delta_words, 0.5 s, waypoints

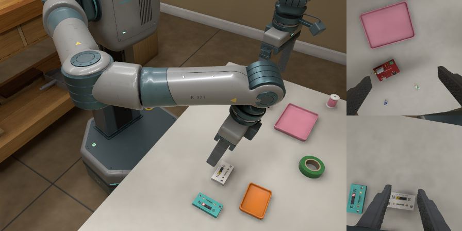R 113 593 469, -21 97 14, 54 0 84, 50. L 287 528 700, 0 100 0, -68 0 -73, 128. Camera 665, 0 70 72, 100 0 0

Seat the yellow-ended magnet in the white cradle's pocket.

R left 30 up 62 away 26 tipaway 0 L near 1
